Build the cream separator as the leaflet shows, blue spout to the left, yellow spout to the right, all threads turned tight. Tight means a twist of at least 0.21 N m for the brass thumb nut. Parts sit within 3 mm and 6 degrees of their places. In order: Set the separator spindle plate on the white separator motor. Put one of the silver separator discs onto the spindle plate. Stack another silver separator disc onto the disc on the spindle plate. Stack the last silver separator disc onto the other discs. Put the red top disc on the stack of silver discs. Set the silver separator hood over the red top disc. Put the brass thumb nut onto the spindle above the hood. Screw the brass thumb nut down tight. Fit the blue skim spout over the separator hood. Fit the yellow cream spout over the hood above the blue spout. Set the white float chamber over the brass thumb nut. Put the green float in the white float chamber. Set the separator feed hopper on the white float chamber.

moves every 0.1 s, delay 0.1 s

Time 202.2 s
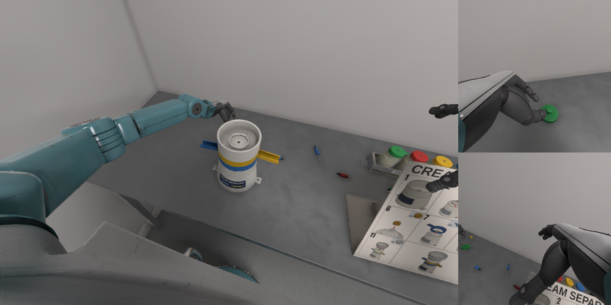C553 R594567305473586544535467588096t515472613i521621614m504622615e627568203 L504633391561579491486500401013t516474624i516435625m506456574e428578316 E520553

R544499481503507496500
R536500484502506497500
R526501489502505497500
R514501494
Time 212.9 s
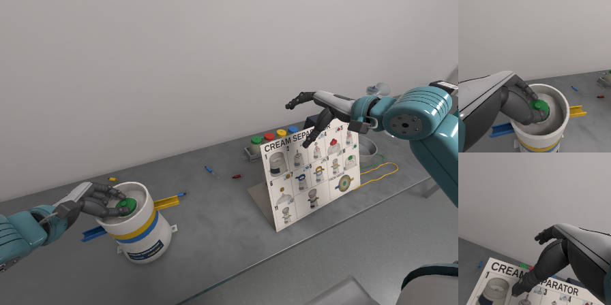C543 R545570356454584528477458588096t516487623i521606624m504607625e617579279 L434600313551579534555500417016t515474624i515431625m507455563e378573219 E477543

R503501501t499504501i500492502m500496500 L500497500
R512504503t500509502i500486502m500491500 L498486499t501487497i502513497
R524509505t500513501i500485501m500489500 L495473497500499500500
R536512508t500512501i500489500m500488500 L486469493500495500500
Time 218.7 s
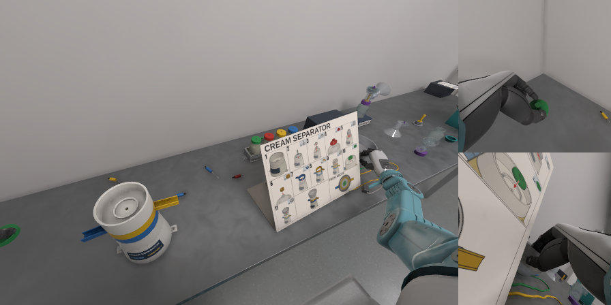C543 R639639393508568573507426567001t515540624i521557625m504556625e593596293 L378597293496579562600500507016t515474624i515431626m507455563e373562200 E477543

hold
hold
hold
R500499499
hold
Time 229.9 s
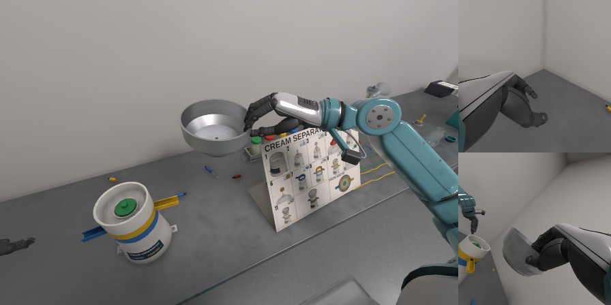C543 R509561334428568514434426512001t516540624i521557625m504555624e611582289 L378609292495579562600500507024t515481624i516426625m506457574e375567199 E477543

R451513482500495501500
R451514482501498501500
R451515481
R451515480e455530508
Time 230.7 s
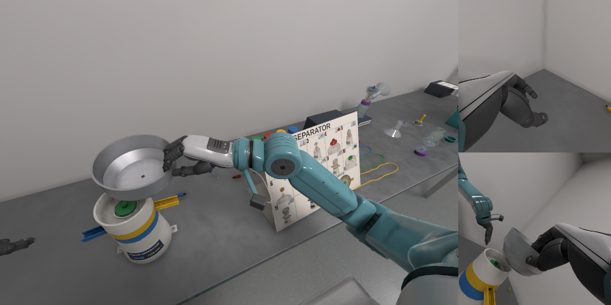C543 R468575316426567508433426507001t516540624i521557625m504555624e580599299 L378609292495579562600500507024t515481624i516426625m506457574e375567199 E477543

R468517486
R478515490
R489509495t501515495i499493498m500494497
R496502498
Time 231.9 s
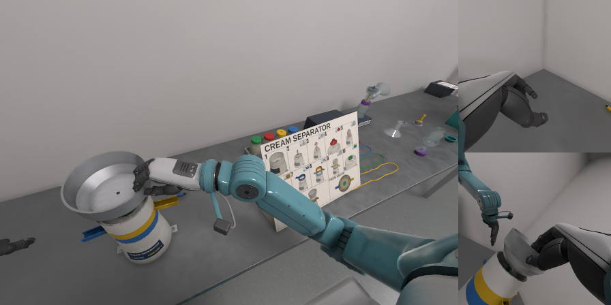C543 R455582311427567509433426507001t515540624i522557625m504555624e566607294 L378609292495579562600500507024t515481624i516426625m506457574e375567199 E477543

hold
hold
R500500498499499496500
R499500496497498492500
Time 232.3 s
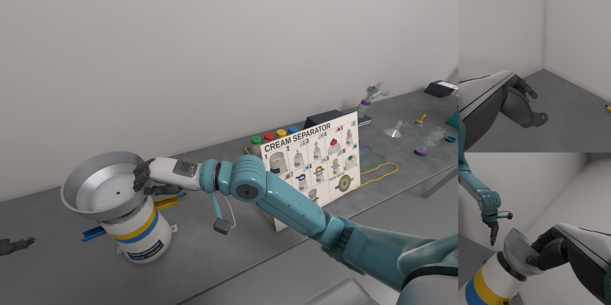C543 R455582311427568508433426508000t515540624i522557625m504555624e566607294 L378609292495579562600500507024t515481624i516426625m506457574e375567199 E477543

R499499497498498494500
hold
hold
R500503500
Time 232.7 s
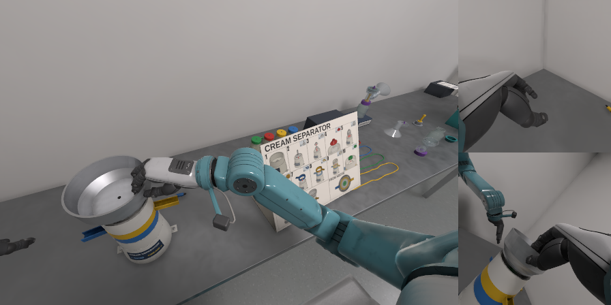C543 R455583310432573505427432508000t515540624i522557625m504555625e563605297 L378609292495579562600500507024t515481624i516426625m506457574e375567199 E477543

R500506500499500501500
R500506500
R500504500
R500503500
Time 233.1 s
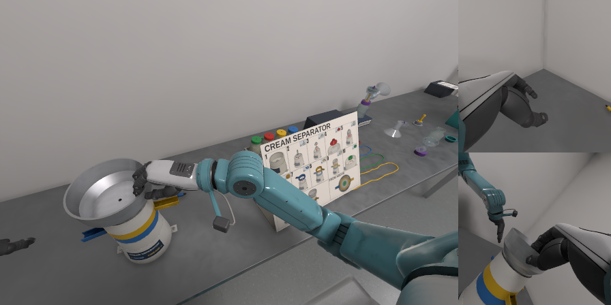C543 R455585310432573505427432508000t515540624i522557625m504555625e564605296 L378609292495579562600500507024t515481624i516426625m506457574e375567199 E477543

hold
hold
R500499500
R500499500500500500500t501511496i499494498m500496498
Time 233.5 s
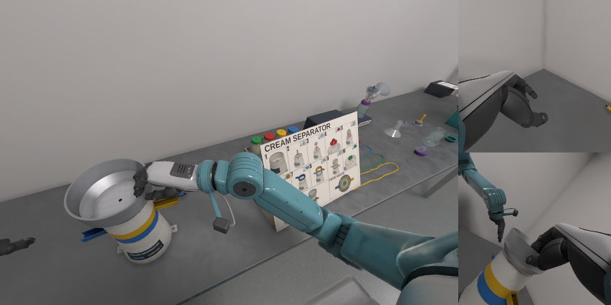C543 R455586310432573505427432508000t515541624i522557625m504555625e565606296 L378609292495579562600500507024t515481624i516426625m506457574e375567199 E477543

Rt500504499i500498499m500499499
Rt500499500i500501500m500501500
Rt500499500i500501500m500501500
Rt500498500i500501500m500502500
Rt500498500i500502500m500502500
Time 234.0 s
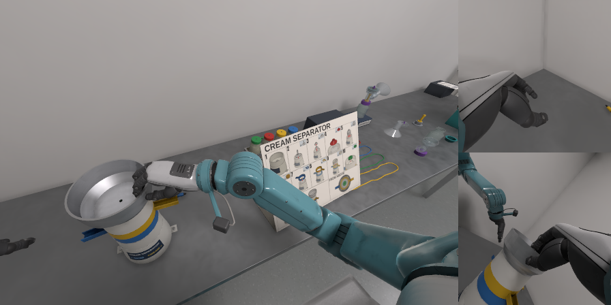C543 R455585310432573505427432508005t515538625i521559625m504557625e564605296 L378609292495579562600500507024t515481624i516426625m506457574e375567199 E477543

Rt500493500i500506500m500506500
Rt500492500i500506500
Rt500494500i500503500
Rt500498500i500499500
hold
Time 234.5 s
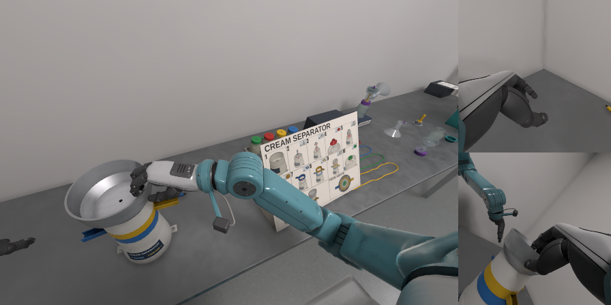C543 R455585310432573505427432508018t515531624i522565625m504563625e565606296 L378609292495579562600500507024t515481624i516426625m506457574e375567199 E477543

hold
R500487500
R503474501t500497500i500502500m500503500
R515469505t500492500i500508500m500508500
R529472509t500487500i500513500m500513500
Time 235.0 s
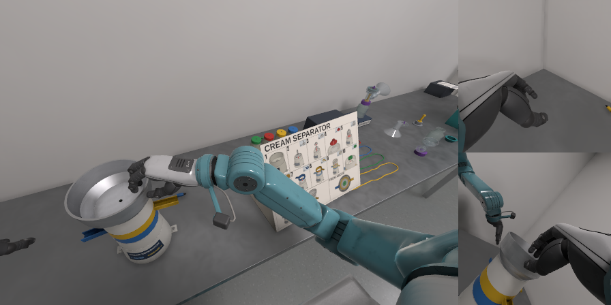C543 R455580310432573505428432508018t515530625i522563625m504563625e563604298 L378609292495579562600500507024t515481624i516426625m506457574e375567199 E477543

R540482512t500486500i500514500m500513500e534487508
R544492512e543488500
R537497510t500495500
R527499508
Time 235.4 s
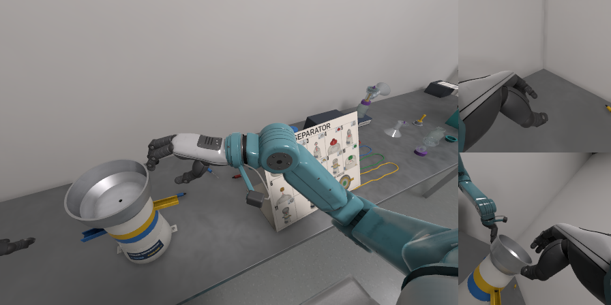C543 R471571315432573505427432508047t515516625i522578625m504578625e576598302 L378609292495579562600500507024t515481624i516426625m506457574e375567199 E477543

R514500505
hold
R500501500
hold
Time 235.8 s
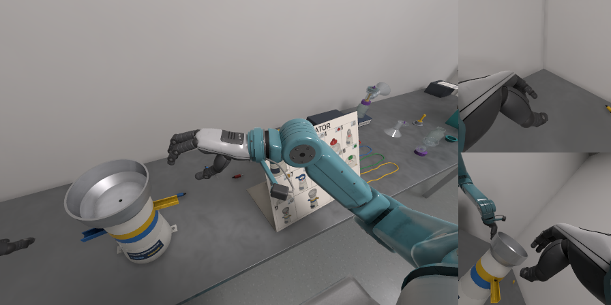C543 R478571317432573505428432508050t515514625i522580625m504579625e584595301 L378609292495579562600500507024t515481624i516426625m506457574e375567199 E477543

hold
hold
hold
hold
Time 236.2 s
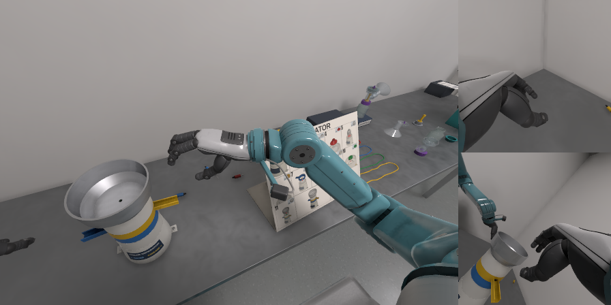C543 R478571317432573505428432508050t515514625i522580625m504579625e584596301 L378609292495579562600500507024t515481624i516426625m506457574e375567199 E477543

hold
hold
hold
hold
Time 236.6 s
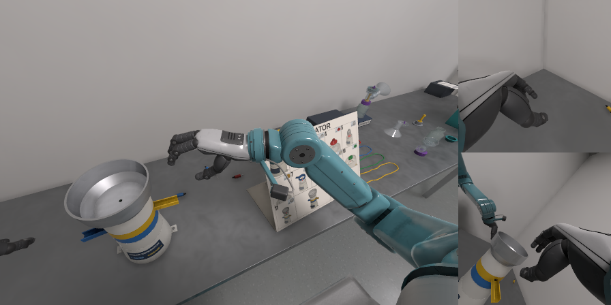C543 R478571317432573505427432508050t515514625i522580625m504579625e584596301 L378609292495579562600500507024t515481624i516426625m506457574e375567199 E477543

done
